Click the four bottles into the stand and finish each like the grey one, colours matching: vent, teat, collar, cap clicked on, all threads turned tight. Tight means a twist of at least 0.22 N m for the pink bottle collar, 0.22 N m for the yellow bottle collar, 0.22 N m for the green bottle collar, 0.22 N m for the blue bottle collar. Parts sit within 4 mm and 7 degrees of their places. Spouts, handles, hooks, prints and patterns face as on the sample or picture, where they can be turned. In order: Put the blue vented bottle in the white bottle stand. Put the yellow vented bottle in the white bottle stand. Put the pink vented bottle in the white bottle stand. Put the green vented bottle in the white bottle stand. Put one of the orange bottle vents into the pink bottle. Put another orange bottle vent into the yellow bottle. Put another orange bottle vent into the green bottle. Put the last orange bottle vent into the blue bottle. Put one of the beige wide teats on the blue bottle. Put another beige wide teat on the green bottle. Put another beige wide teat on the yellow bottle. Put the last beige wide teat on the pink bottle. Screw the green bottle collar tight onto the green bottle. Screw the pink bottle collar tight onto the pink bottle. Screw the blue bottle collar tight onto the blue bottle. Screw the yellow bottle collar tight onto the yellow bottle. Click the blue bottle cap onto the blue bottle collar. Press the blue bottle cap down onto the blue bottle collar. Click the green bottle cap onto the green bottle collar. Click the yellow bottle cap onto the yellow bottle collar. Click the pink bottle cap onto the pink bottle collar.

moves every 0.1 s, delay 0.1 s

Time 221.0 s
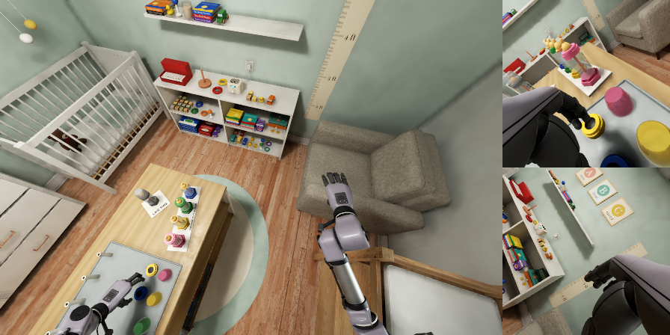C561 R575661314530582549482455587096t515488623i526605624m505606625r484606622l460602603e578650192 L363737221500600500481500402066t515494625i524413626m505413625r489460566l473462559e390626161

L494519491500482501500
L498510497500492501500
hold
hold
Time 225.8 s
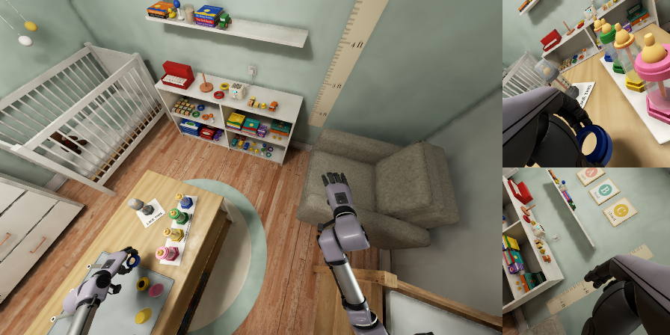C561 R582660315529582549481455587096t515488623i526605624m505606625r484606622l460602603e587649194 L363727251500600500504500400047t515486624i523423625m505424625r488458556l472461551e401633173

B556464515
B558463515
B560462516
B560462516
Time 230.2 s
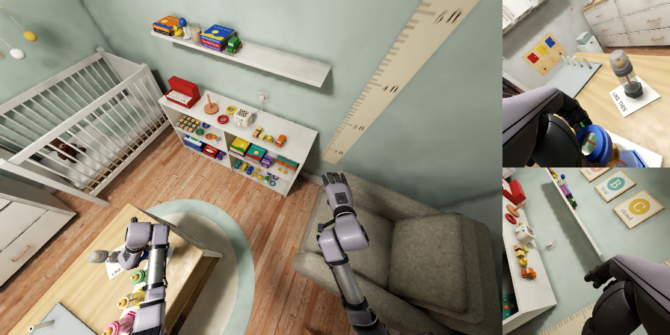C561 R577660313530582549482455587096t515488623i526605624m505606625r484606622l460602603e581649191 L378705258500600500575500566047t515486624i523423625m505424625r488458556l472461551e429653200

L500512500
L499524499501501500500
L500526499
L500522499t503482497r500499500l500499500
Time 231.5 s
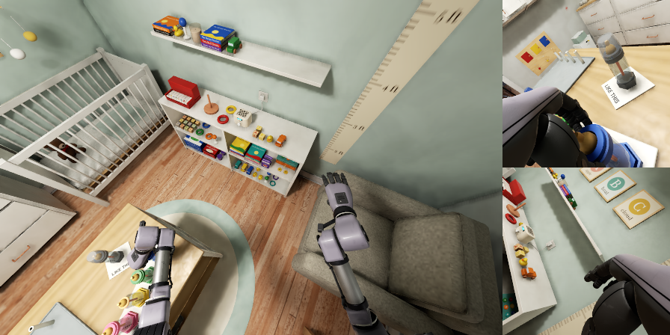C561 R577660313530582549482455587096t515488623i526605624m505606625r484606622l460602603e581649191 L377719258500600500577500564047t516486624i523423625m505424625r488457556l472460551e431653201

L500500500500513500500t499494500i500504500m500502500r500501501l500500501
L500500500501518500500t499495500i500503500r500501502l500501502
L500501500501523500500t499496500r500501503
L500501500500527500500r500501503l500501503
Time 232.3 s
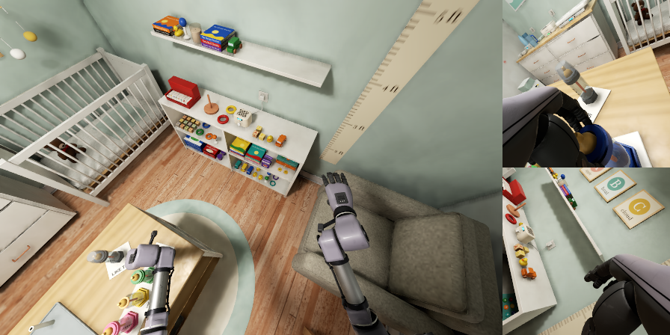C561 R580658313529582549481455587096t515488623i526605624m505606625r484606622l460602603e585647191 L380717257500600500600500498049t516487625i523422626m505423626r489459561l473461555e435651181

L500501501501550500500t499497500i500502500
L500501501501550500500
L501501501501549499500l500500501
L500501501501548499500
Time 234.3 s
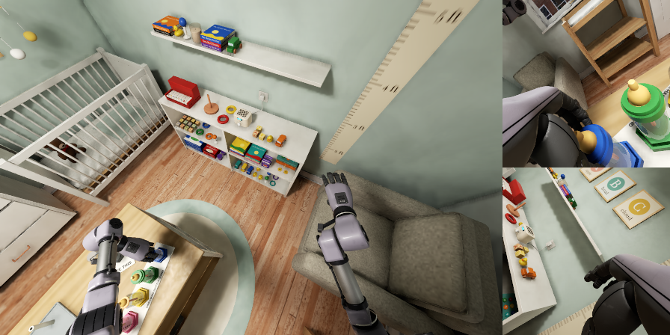C561 R580658313530582549481455587096t515488623i526605624m505606625r484606622l460602603e584647191 L381718257501600502415500552049t516487625i523422626m505424626r489460564l473462557e410639218

L501499499498531501500
L501499500498517501500t498497499
hold
hold
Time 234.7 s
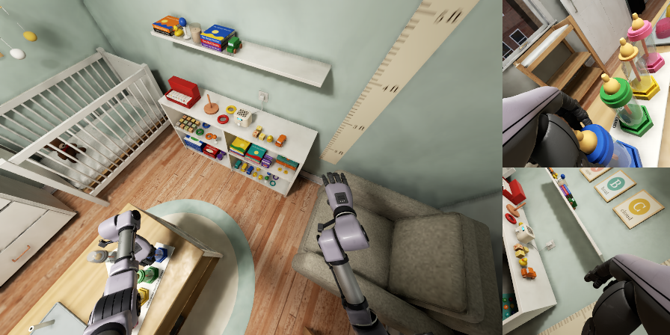C561 R577660313530582549482455587096t515488623i526605624m505606625r484606622l460602603e581649191 L378720258501600501440500580049t516488625i523422626m505424626r489460564l473462557e411642223

hold
Lt500498500i500501500m500501500
Lt501500500i500499500m500499500
Lt500501500
Lt500501500i500499500m500499500
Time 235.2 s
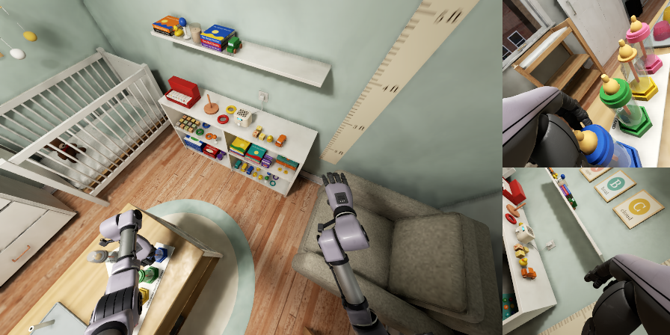C561 R580658313529582549481455587096t515488623i526605624m505606625r484606622l460602603e585647191 L382718257500600500440500580051t516489624i523421626m505423626r489460564l473462557e415640222

L500500499t500501500i500499500m500498500
Lt500502500i500498500m500498500
Lt500505500i501494500m500494500
Lm500493500r500500501l500500501
Lt500502500r500500502l500500502
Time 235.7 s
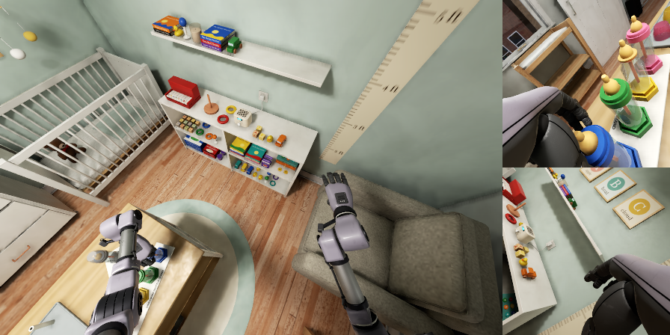C561 R577660313530582549482455587096t515488623i526605624m505606625r484606622l460602603e581649191 L378720258500600500440500580058t516492624i524418626m505419626r489460564l473462557e411642222

Lt500499500
hold
Lr500500501
L500500500500492500500t499499500
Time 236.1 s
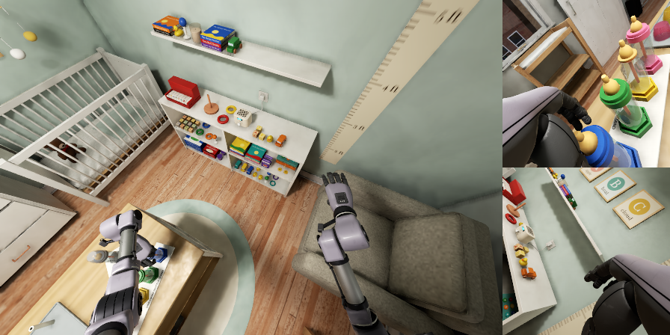C561 R580658313529582549481455587096t515488623i526605624m505606625r484606622l460602603e585647191 L382718257500600500440500580062t516492624i524415626m505415626r489460565l473462559e415640221

L500500500500480500500
L499500500500466500500
L499500500500454500500
L499500500500447499500
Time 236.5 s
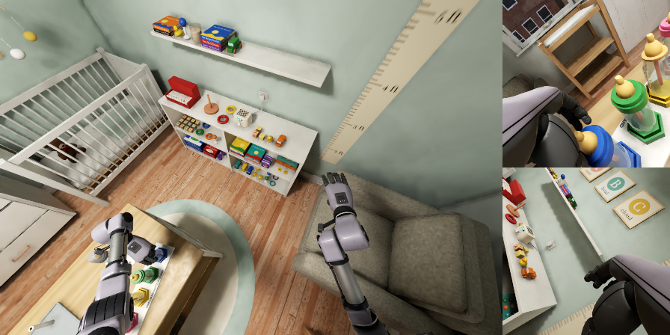C561 R577660313530582549482455587096t515488623i526605624m505606625r484606622l460602603e581649191 L378720258500600500416500554061t515492624i524415626m505415626r489460566l473462559e407641220

L499500500501444499500
L499499500501443499500
L500499499501444499500
L500500499501444499500
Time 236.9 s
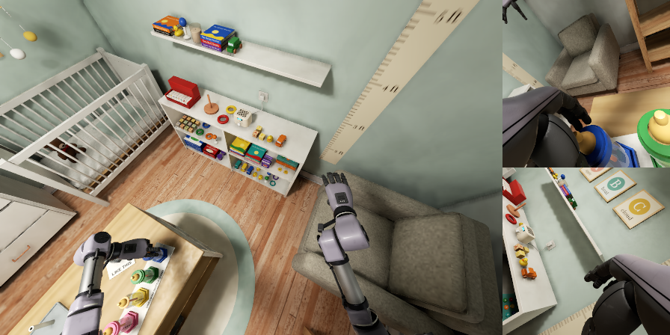C561 R580658313529582549481455587096t515488623i526605624m505606625r484606622l460602603e585647191 L381718257500600499406499466061t515492624i524415626m505415626r489460566l473462559e399636193

L501500499501444499500
L501500500501446499500
L500500500501449500500
L500500500501452500500
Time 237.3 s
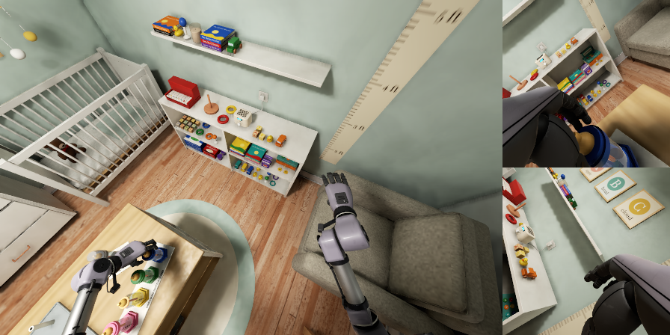C561 R580658313529582549481455587096t515488623i526605624m505606625r484606622l460602603e585647191 L381718257501600499450499414061t515492624i524415626m505415626r489460566l473462559e398632176

L501500500501455500500
L501500501501457500500
L501499501501456501500
L502500501501457501500
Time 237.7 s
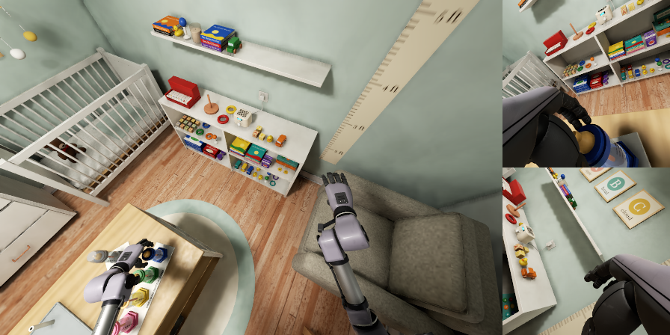C561 R580658313529582549481455587096t515488623i526605624m505606625r484606622l460602603e585647191 L381718257502600499522499402061t515492624i524415626m505415626r489460566l473462559e412638164

L502500500501455501500
L500500501500450501500
L500500501499446501500
L500500501499443501500
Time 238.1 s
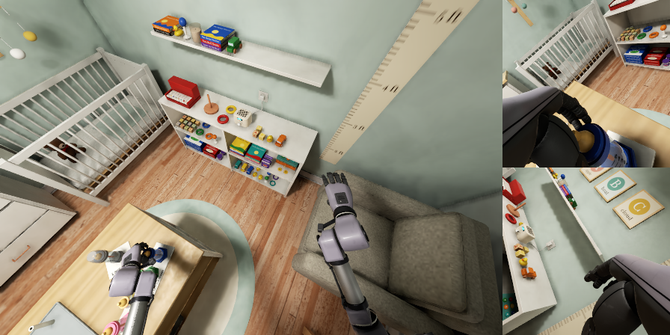C561 R580658313530582549481455587096t515488623i526605624m505606625r484606622l460602603e585647191 L381718257502600501581498441061t515492624i524415626m505415626r489460566l473462559e428646169

L500500501499444501500
L500500501499443501500
L500499501499444501500
L500499500499445501500
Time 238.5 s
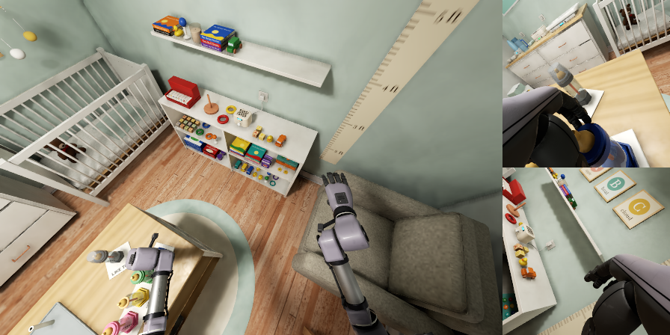C561 R577660313530582549482455587096t515488623i526605624m505606625r484606622l460602603e581649191 L378720258502600502600498508061t515492624i524415626m505415626r489460566l473462559e432653183

L500499500498444500500
L500499501498444500500
L500499502498444500500
L500499500499443499500
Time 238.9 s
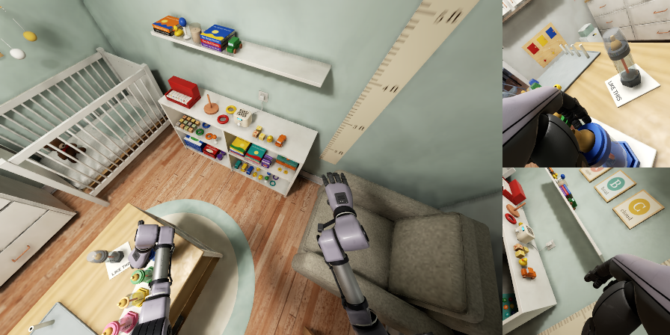C561 R577660313530582549482455587096t515488623i526605624m505606625r484606622l460602603e581649191 L378720258500600502554499584061t515492624i524415626m505415626r489460566l473462559e429652209

L500499500499447499500
L499499500498456499500
L500499500499469499500
L500499500499483499500
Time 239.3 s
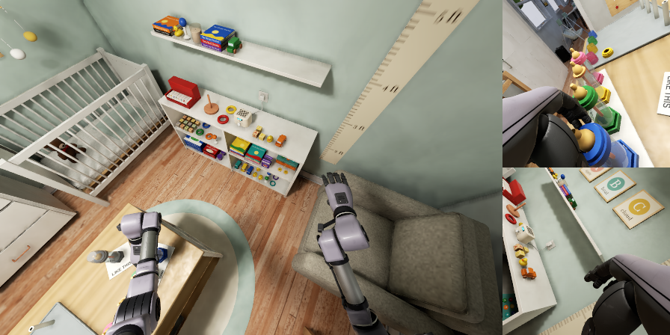C561 R577660313530582549482455587096t515488623i526605624m505606625r484606622l460602603e581649191 L377720259500600501498499600061t515492624i524415626m505415626r489460566l473462559e422648219

hold
hold
hold
Lt500497500i500502500m500503500
Lt500495500i500504499m500505499
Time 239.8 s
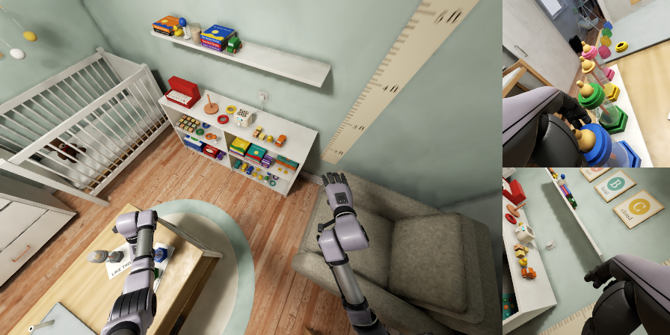C561 R577660313530582549482455587096t515488623i526605624m505606625r484606622l460602603e581649191 L377720258500600500489500599061t515492624i524415626m505415626r489460566l473462559e419646222

Lt500495500m500506499
Lt500495500i500505500m500505500
Lt500496500i500505500m500505500
Lt500496500i500500501m500499500
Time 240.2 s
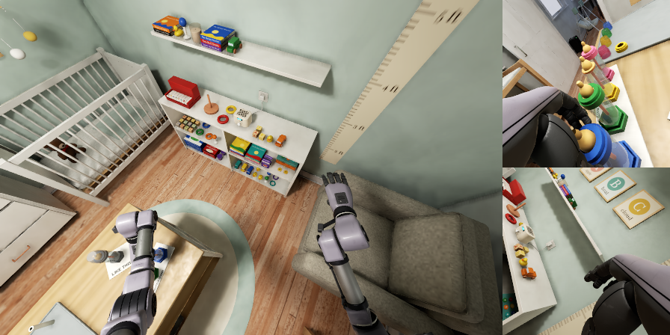C561 R580658313529582549481455587096t515488623i526605624m505606625r484606622l460602603e585647191 L381718257500600500488500599050t515485624i524419626m505421625r489460566l473462559e423644221

L500500500t500498500i500501500m500501500
Lr500500498l500500499
L500500500500503500500i500503500m500503500l500500498
L500500500500514500500r500500497
L500500500500526501500
L500501500501538501500r500499499l500500499
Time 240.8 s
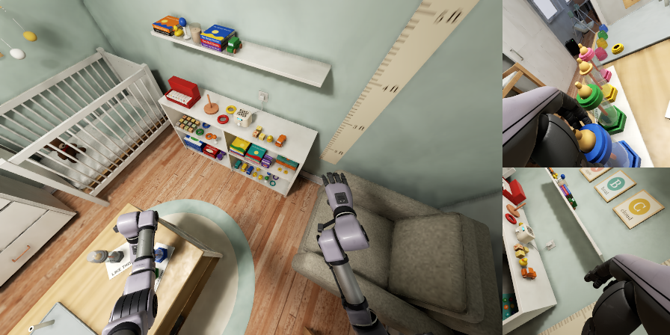C561 R580658313529582549481455587096t515488623i526605624m505606625r484606622l460602603e585647191 L381718257501600500497500600050t515486624i523420626m505421626r489460564l473462558e424645220

L500501500501547500500r500499499
L500501500500551500500
L500501500500550501500
L500501500501550501500
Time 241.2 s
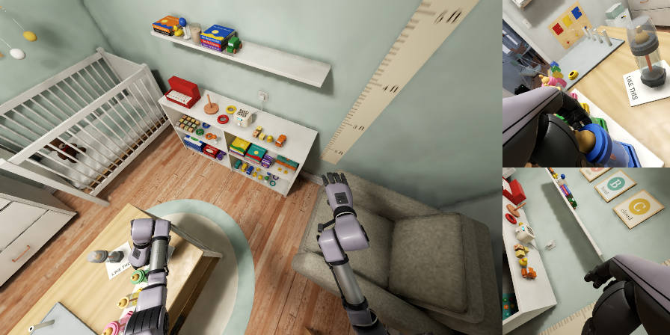C561 R580658313529582549481455587096t515488623i526605624m505606625r484606622l460602603e585647191 L381718257501600500564499577050t515486624i523420626m505421626r489459562l473462557e434651204

L500501500501551501500
L500500500501550500500
L500500500501550500500
L500501500501549500500
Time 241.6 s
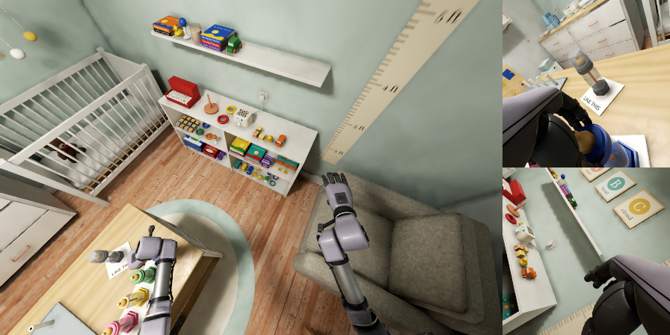C561 R580658313529582549481455587096t515488623i526605624m505606625r484606622l460602603e585647191 L381718257501600500598499521050t515486624i523420626m505421626r489459562l473462557e437652188

L500501500501550500500
L500501500501551500500
L500500500501551500500
L500500500501551499500
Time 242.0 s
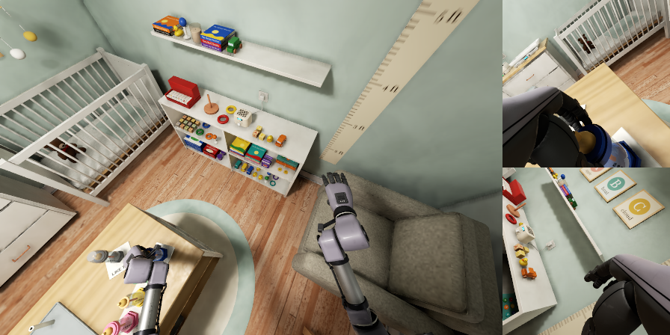C561 R580658313529582549481455587096t515488623i526605624m505606625r484606622l460602603e585647191 L381719257500600499581500442050t515486624i523420626m505421626r489459562l473462557e427646168

L500501500501549499500
L500500500501545499500
L500500500500543499500t501497500
L500501500500543500500i500501500
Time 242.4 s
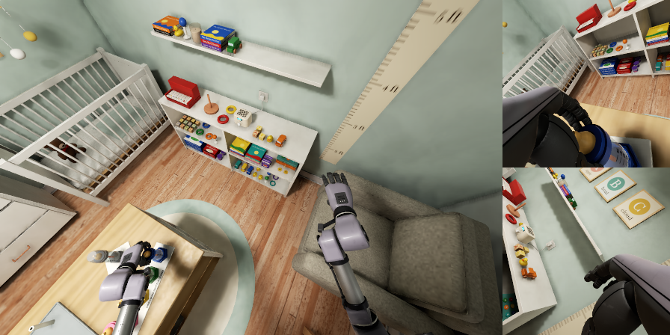C561 R580658313529582549481455587096t515488623i526605624m505606625r484606622l460602603e585647191 L381719257500600500533500406050t514486624i523420626m505421626r489459562l473462557e416640164

L500501500500543500500
L500501500499543499500
L500500500499547499500
L500500500500550499500
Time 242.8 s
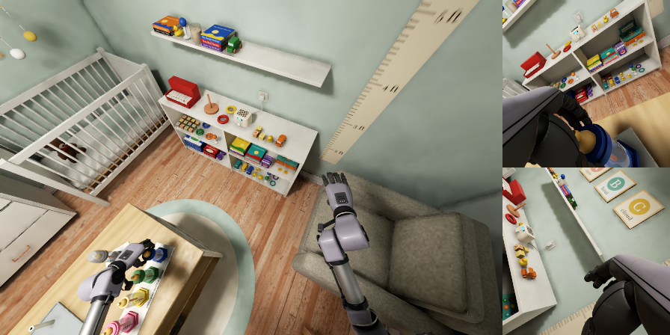C561 R580658313529582549481455587096t515488623i526605624m505606625r484606622l460602603e585647191 L381719257499600500463499407050t515486625i523420626m505422626r489459562l473462557e399632173

L500500500500551499500
L501500500499552500500
L501500500499551500500
L500500500499550500500t498498499
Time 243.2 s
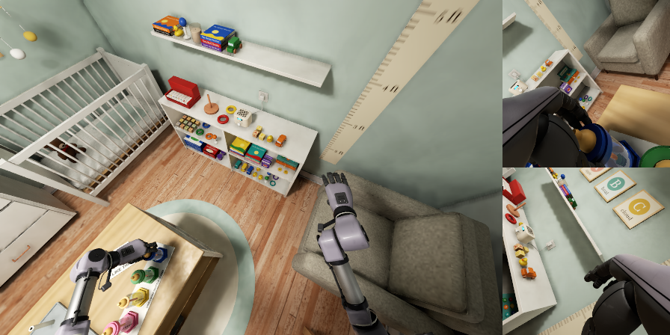C561 R580658313530582549481455587096t515488623i526605624m505606625r484606622l460602603e584647191 L381719257499600501410500457050t516486625i523420626m505422626r489459562l473462557e399636193

L500500500498550500500
L501500500498547500500
L501499500498539500500
L501499499498526501500
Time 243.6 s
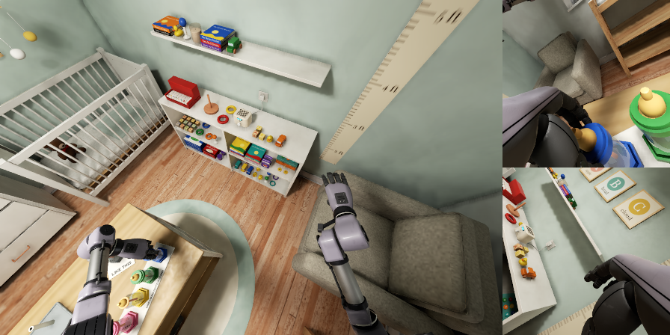C561 R577660313530582549482455587096t515488623i526605624m505606625r484606622l460602603e581649191 L377721259501600502403500525050t514486624i523420626m505422626r489459562l473462557e402639214

L500500499498513501500t500497500i500503499
hold
hold
L500500500499505500500t501497500i500502500
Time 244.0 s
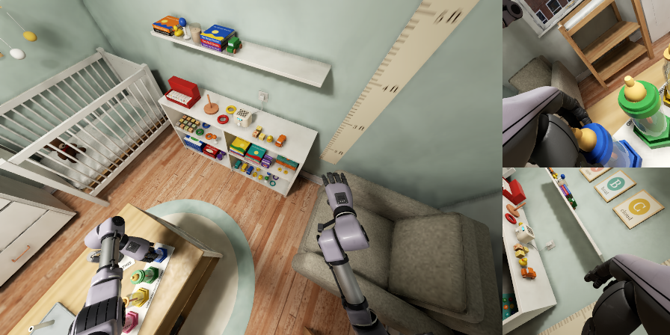C561 R577660313530582549482455587096t515488623i526605624m505606625r484606622l460602603e581649191 L377721259500600501409500541049t514485624i523421625m505422626r489459562l473462557e403639217

L501500500500510500500t501490500i500505500m500505499
L501500500500514501500t502479497i499511499m500510497r500500499l500500499
L500500499500516501500t502469492i499517497m500515495r500500497l500500498
L500500500499514500500t501468492
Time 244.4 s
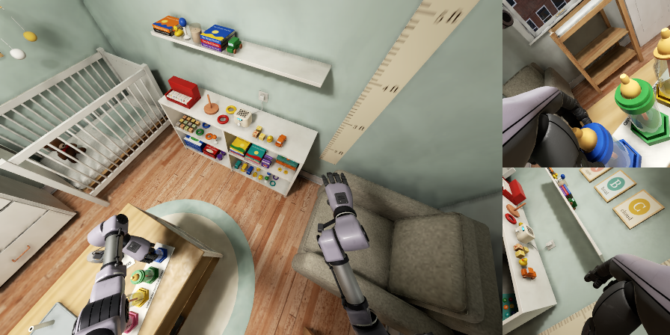C561 R577660313530582549482455587096t515488623i526605624m505606625r484606622l460602603e581649191 L378720259500600501416499555046t516484624i523421625m505424625r489459562l473462556e406640220

L500500499499511500500t501468492i499518497m500515496r500499497l500500498
L500500499500510500500r500499497l500499498
L500500499500510500500l500499498
L500500500500500500500
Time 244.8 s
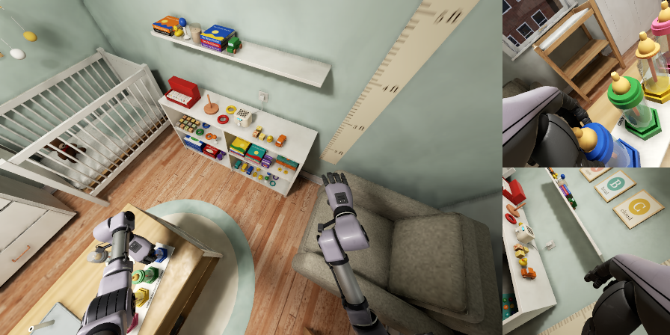C561 R577660313530582549482455587096t515488623i526605624m505606625r484606622l460602603e581649191 L378721259500600501425500566045t516484624i523422625m505424625r488458558l473462554e408640222

Lt500468491r500499499l500499498
hold
L500500500
hold
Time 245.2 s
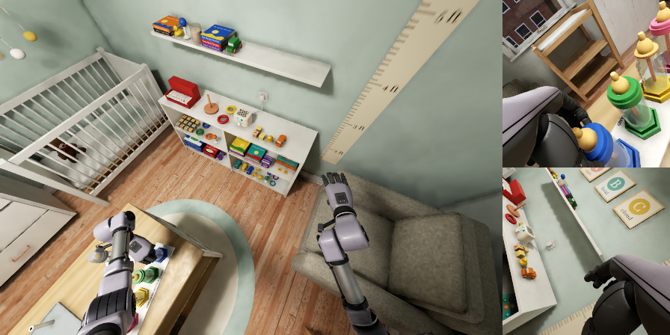C561 R580658313529582549481455587096t515488623i526605624m505606625r484606622l460602603e585647191 L381719258500600501424500565045t515484624i523422625m505424625r488457556l472460551e412639221

Lt501470492i499517497m500514496r500500499
Lt500485497i499508499m500507498
Lt500501500i500500501m500501500r500500501
Li500499500m500499500r500500501
hold
Lt499500500i500499500m500499500
Lt500501500i500499500m500499500
Lt500505500i500495500m500495500r500500501l500500501
Lt500508500i501492500m500490500r500502504l500501504
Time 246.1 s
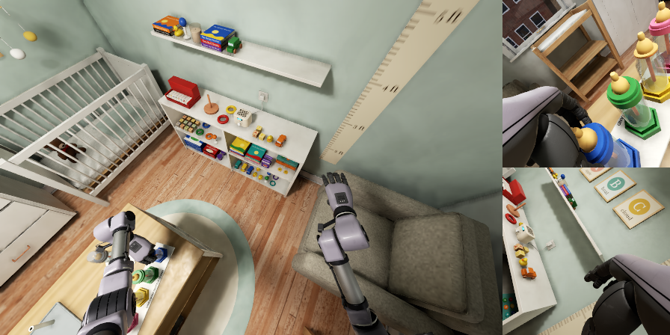C561 R577660313530582549482455587096t515488623i526605624m505606625r484606622l460602603e581649191 L378720259500600501425500566051t515487624i524419626m505422626r488457557l472460551e408640222

Lr500502506l500501504
Lr500502507l500501505
Lt500501500i500500499m500499500l500501504
Li500501500r500501503l500501504
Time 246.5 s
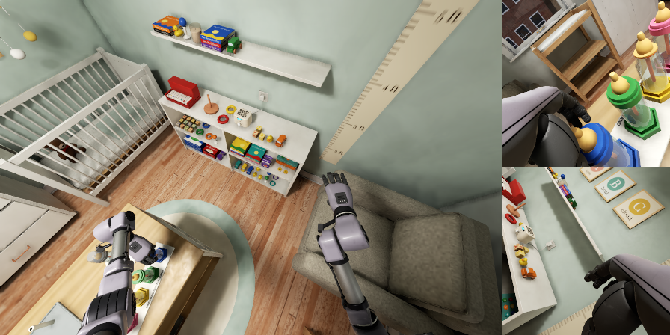C561 R580658313529582549481455587096t515488623i526605624m505606625r484606622l460602603e585647191 L381719258500600501424500566066t515494624i524411626m505412626r489459563l473461556e412639221

Li500501500
Lr500500501
L500492500500499500500
L500480500500497500500
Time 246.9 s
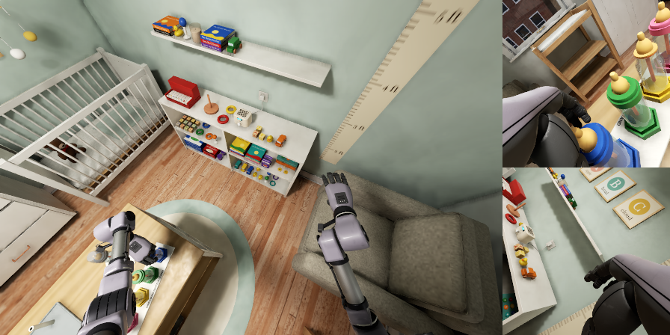C561 R580658313529582549481455587096t515488623i526605624m505606625r484606622l460602603e585647191 L381718258500600501424499565066t515494624i524412626m505413626r489460566l473462559e411639220

L496473494500492500500
L492472486500486500500
L489472479500482500500
L488471478500481499500
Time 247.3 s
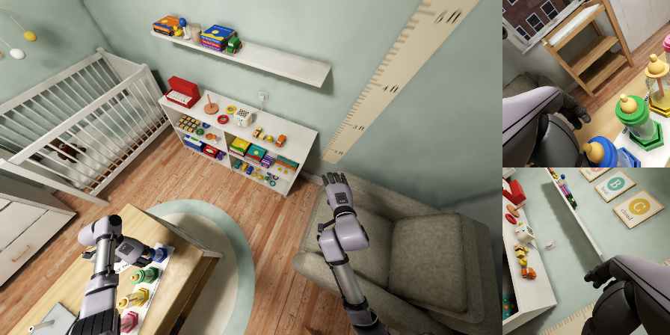C561 R577660313530582549482455587096t515488623i526605624m505606625r484606622l460602603e581648191 L375708254499600501414498551066t515494624i524412626m505413626r489460566l473462559e399639206

L490474482500483499500
L492477486500486499500
L496486491500491499500
L498494496
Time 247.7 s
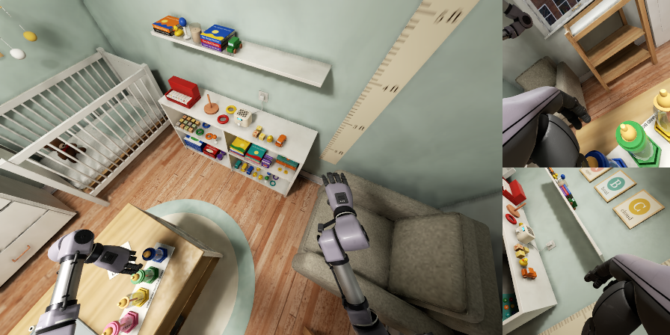C561 R580658313529582549481455587096t515488623i526605624m505606625r484606622l460602603e585647191 L375697247499600500405499533066t515494624i524412626m505413626r489460566l473462559e391629191

L500499500
hold
hold
B498502499
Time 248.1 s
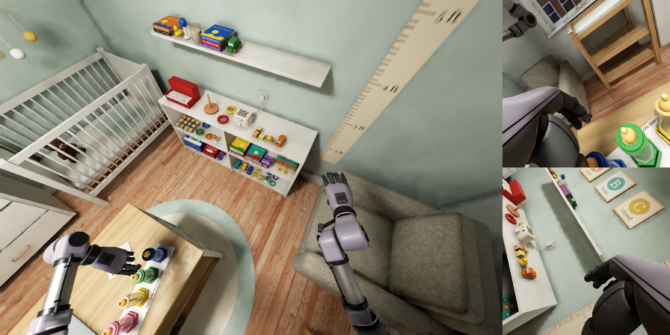C561 R577660313530582549482455587096t515488623i526605624m505606625r484606622l460602603e581649191 L372698248499600500405499532066t515494624i524412626m505413626r489460566l473462559e387630192

B491506497
B482512494
B473519491
B465525488
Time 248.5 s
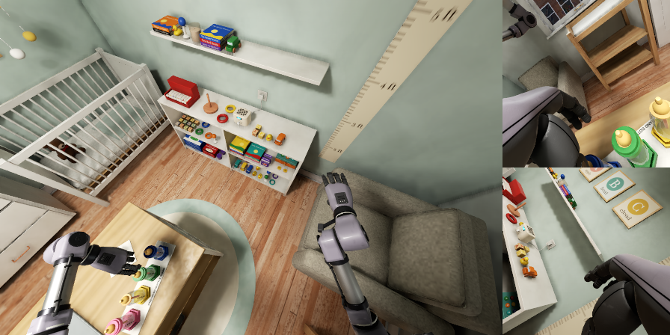C561 R576660312530582549482455587096t515488623i526605624m505606625r484606622l460602603e579649190 L371698247499600500406499533066t515494624i524412626m505413626r489460566l473462559e386630191

B459530486
B454534485
B449537483
B446539482
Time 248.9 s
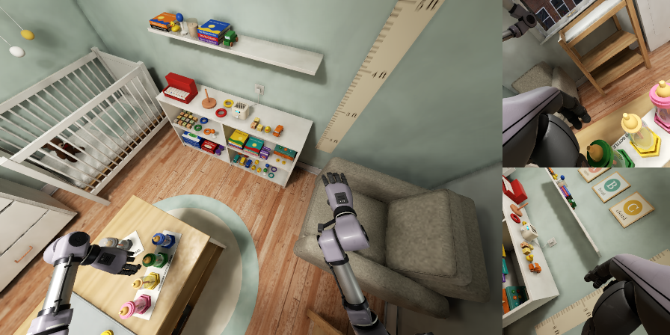C561 R583659312530582549482455587096t515488623i526605624m505606625r484606622l460602603e588648193 L378698246499600500405499533066t515494624i524412626m505413626r489460566l473462559e395630193

B445540481
B445540481
B447539481
B451536483
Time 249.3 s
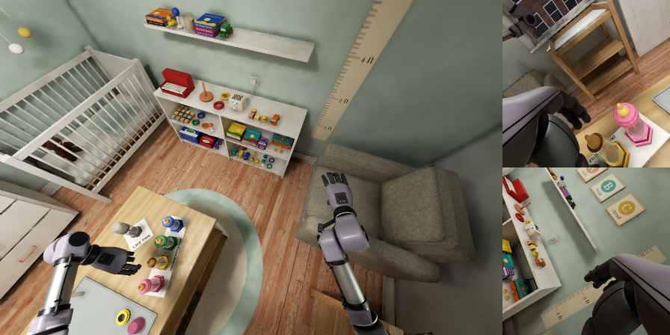C561 R579660304530582548482455588096t515488623i526605624m505606625r484606622l460602603e584648186 L373698240499600500406499533066t515494624i524412626m505413626r489460566l473462559e390630187

B455532485
B460528486
B467524488
B475518491
